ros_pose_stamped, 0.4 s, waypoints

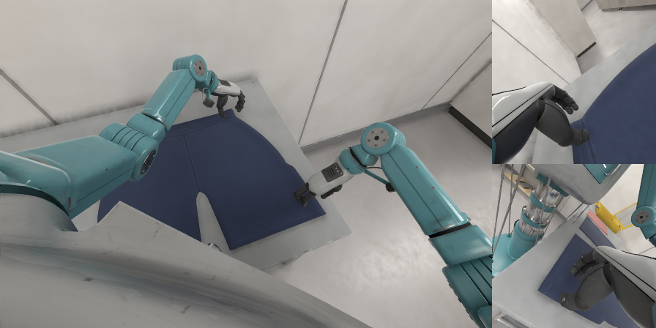R 406 -38 49, 0 1 -100, -66 75 1, 44, tips 15 18 124, 21 76 125, 4 77 125. L 600 314 50, -1 0 -100, -87 50 0, 44, tips 15 -18 124, 21 -76 125, 4 -78 125. Base. Head 25 58. Camera 113 29 603, 48 22 -85, 42 -91 0
right_pose: {position: {x: 0.4060, y: -0.0384, z: 0.0489}, orientation: {x: -0.354, y: 0.935, z: 0.003, w: 0.000}}
right_gripper: {position: 0.0438}
right_thumb: {thumb_x: 0.0151, thumb_y: 0.0180, thumb_z: 0.1241}
right_index: {index_x: 0.0210, index_y: 0.0763, index_z: 0.1252}
right_middle: {middle_x: 0.0044, middle_y: 0.0774, middle_z: 0.1250}
left_pose: {position: {x: 0.5998, y: 0.3137, z: 0.0496}, orientation: {x: 0.500, y: -0.866, z: -0.001, w: 0.002}}
left_gripper: {position: 0.0436}
left_thumb: {thumb_x: 0.0150, thumb_y: -0.0184, thumb_z: 0.1243}
left_index: {index_x: 0.0210, index_y: -0.0758, index_z: 0.1251}
left_middle: {middle_x: 0.0045, middle_y: -0.0782, middle_z: 0.1251}
base: {forward: 0.0000, left: 0.0000, turn_left: 0.000}
head: {pan: 0.436, tilt: 1.012}

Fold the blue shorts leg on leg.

right_pose: {position: {x: 0.4061, y: -0.0384, z: 0.0473}, orientation: {x: -0.356, y: 0.934, z: 0.002, w: 0.001}}
right_gripper: {position: 0.0455}
right_thumb: {thumb_x: 0.0152, thumb_y: 0.0165, thumb_z: 0.1241}
right_index: {index_x: 0.0210, index_y: 0.0773, index_z: 0.1252}
right_middle: {middle_x: 0.0043, middle_y: 0.0771, middle_z: 0.1249}
left_pose: {position: {x: 0.6007, y: 0.3141, z: 0.0476}, orientation: {x: 0.500, y: -0.866, z: -0.001, w: 0.000}}
left_gripper: {position: 0.0454}
left_thumb: {thumb_x: 0.0152, thumb_y: -0.0162, thumb_z: 0.1243}
left_index: {index_x: 0.0210, index_y: -0.0764, index_z: 0.1253}
left_middle: {middle_x: 0.0044, middle_y: -0.0772, middle_z: 0.1251}
base: {forward: -0.0001, left: 0.0002, turn_left: 0.000}
head: {pan: 0.437, tilt: 1.012}
